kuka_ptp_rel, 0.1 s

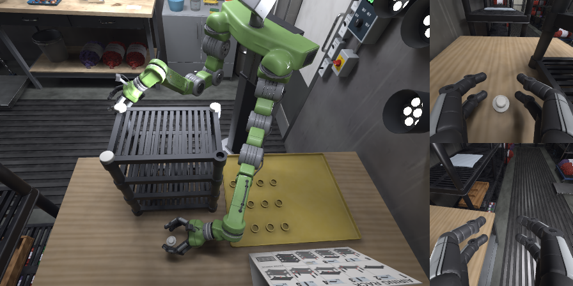R joints -18 7 81 50 112 111 -100, 672 -140 270, 75 -30 -59, -37 -93 0, 52, tips 18 -34 147, 18 34 147, -18 34 147, -18 -34 146. L joints 37 37 28 29 89 -89 39, 731 420 67, 75 -50 -42, -56 -83 0, 52, tips 18 34 147, 18 -34 147, -18 -34 147, -18 34 147. Torso joints 591. Base. Camera 772 667 947, -40 -46 -79, -81 59 7

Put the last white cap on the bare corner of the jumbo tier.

R: GRIP(52.3)
L: PTP_REL {A1 -0.01, A2 0.02, A3 -0.36, A4 -0.07, A5 0.00, A6 0.25, A7 -0.47}
L: GRIP(51.6)
